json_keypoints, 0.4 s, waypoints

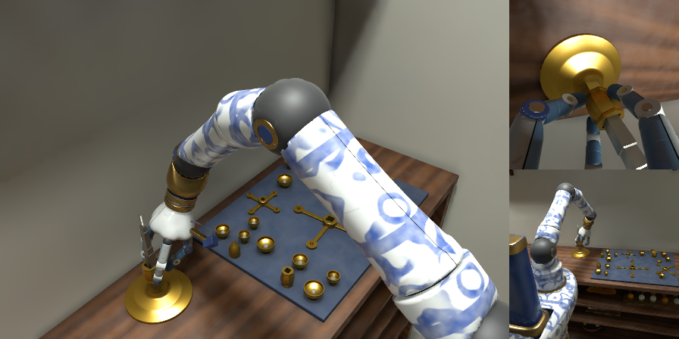R 630 26 83, 13 38 -91, 33 85 41, 34, tips 0 -19 147, 26 11 153, -24 13 153. Base. Camera 54 382 802, 53 -60 -60, -77 -64 -3
{"arm": {"points": [614.6, -20.7, 192.1, 621.7, 2.6, 71.6, 639.3, 48.4, 93.4], "thumb": [0.0, -18.9, 146.6], "index": [26.4, 11.5, 152.8], "middle": [-23.8, 12.5, 152.7]}, "base": [0.0, 0.0, 0.000]}

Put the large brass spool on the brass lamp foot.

{"arm": {"points": [615.3, -21.0, 182.3, 625.0, 8.6, 64.8, 637.8, 41.7, 80.7], "thumb": [0.0, -19.1, 146.7], "index": [15.3, 11.3, 150.5], "middle": [-14.7, 11.7, 150.5]}, "base": [0.1, 0.1, 0.000]}
